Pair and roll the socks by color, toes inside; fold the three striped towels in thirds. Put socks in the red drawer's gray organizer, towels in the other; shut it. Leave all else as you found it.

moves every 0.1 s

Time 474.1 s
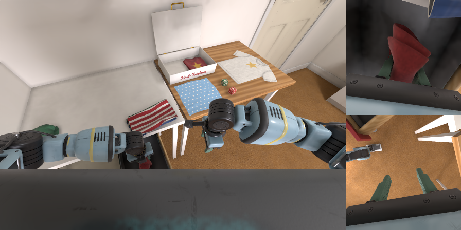C555 R533631305500600503493497600060e607579281 L462674301500600500593500537040e396586280 E500555

L505510506
L504508508
L503507510
L503507511
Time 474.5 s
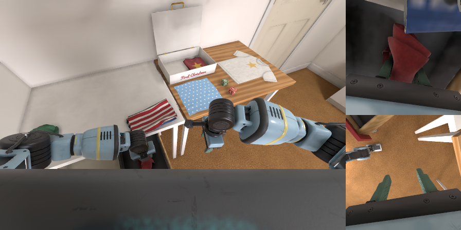C555 R533631305500600503493497600060e607579281 L464678304500600500593500537040e399588281 E500555

L502508511
L502508511
L502507511
L502504507
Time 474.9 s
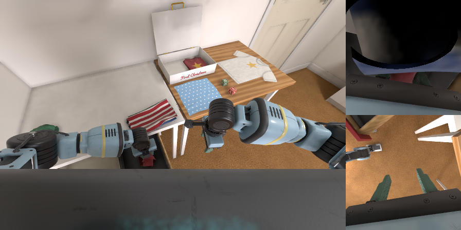C555 R533631305500600503493497600060e607579281 L465680309500600499593501537041e403589283 E500555

hold
L500503502
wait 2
L501500501501500499540
L501497499501500499540
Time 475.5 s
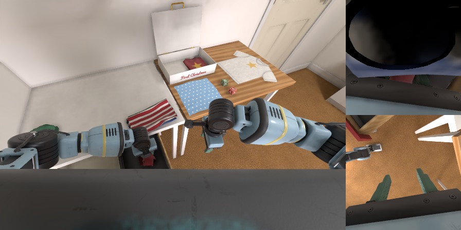C555 R533631305500600503493497600060e607579281 L465680309499600499593501538040e403589283 E500555

L501497499501500499540
L500498499501500500538
hold
L500500500
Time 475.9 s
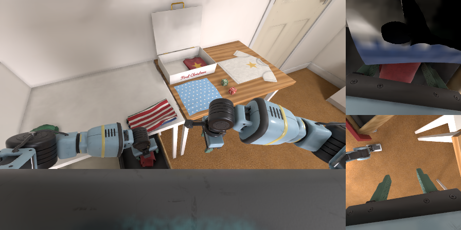C555 R533631305500600503493497600060e607579281 L465679308500600500593500538092e402589282 E500555

hold
hold
hold
L501489498e496492504
L501478497
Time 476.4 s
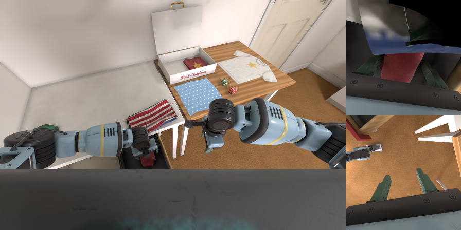C555 R533631305500600503493497600060e607579281 L466678308500600500593500538092e402588283 E500555

L501472498
L501473496
L500473494
L497474492
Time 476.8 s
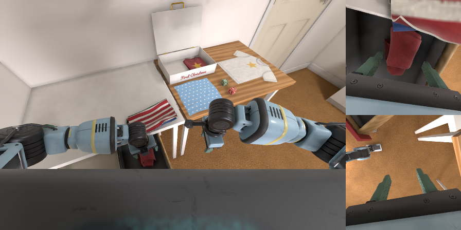C555 R533631305500600503493497600060e607579281 L466664306500600500593500537092e398583284 E500555

L497473491
L497473490e489487501
L497474490e489486501
L496476491
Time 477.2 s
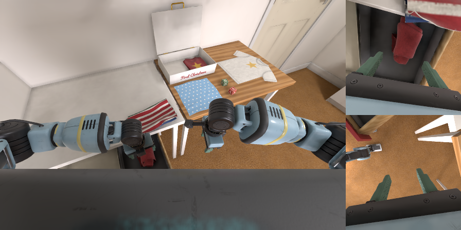C555 R533631305500600503493497600060e607579281 L464653302500600501593500537092e393578284 E500555

L498485494499500500500
hold
L500500500
hold
L498498501500500500518
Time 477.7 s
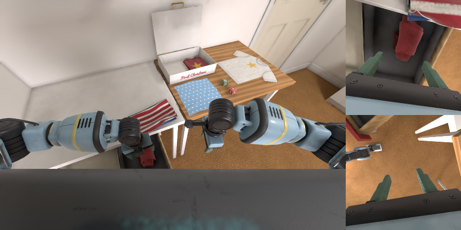C555 R533631305500600503493497600060e607579281 L464650301500600500593500537092e391577284 E500555

L487490504
L475482509
L469478511
L469477511
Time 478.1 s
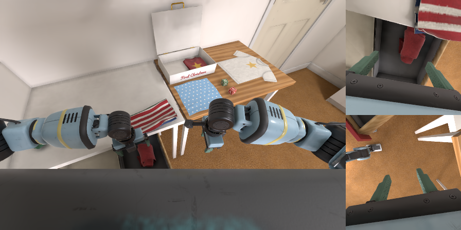C555 R533631305500600503493497600060e607579281 L455644304500600500593500537110e384571281 E500555

L469477511
L469476511
L468477511e479478487
L468479511
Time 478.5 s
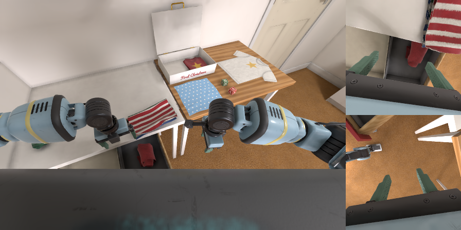C555 R533631305500600503493497600060e607579281 L441634308500600500593500537110e374562275 E500555

L466487510
L464495510
L462500510
L462500510
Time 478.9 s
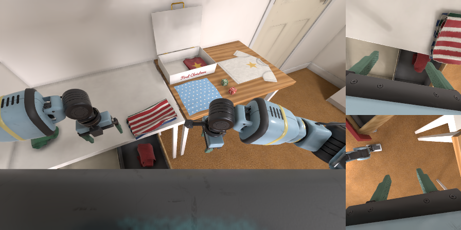C555 R533631305500600503493497600060e607579281 L428630312500600500593500537110e367557268 E500555

L462500509
L462500509
L462501509
L463500510e493492489
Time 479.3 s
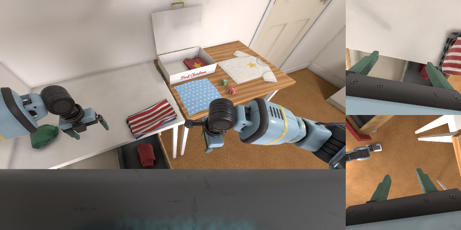C555 R533631305500600503493497600060e607579281 L410630317500600500593500537110e362555261 E500555

L463500510e494492490
L462500510e495494491
L462500509
L462500509
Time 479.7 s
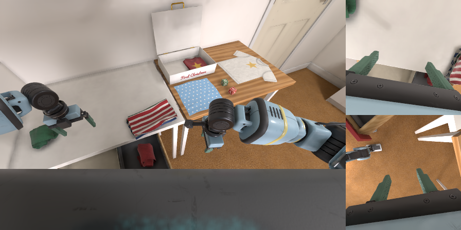C555 R533631305500600503493497600060e607579281 L394630322500600500593500537110e360552257 E500555

L462502504
L461505498
L460506495
L460506496
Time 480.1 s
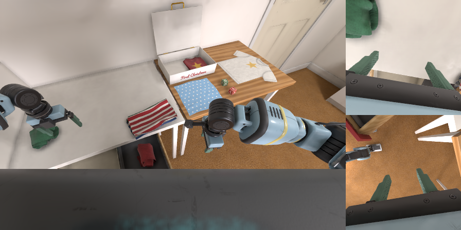C555 R533631305500600503493497600060e607579281 L378632322501600500593499537110e358552252 E500555

L460505496
L460506496500500501500
L460506496
L460506496
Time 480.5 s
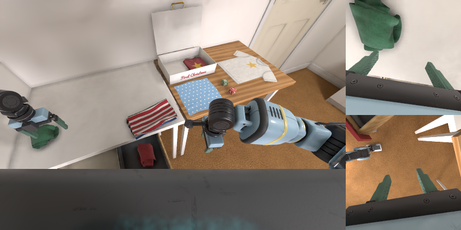C555 R533631305500600503493497600060e607579281 L360634321500600500593500537110e357552249 E500555

L460506496
L463505496
L477503498
L492501499
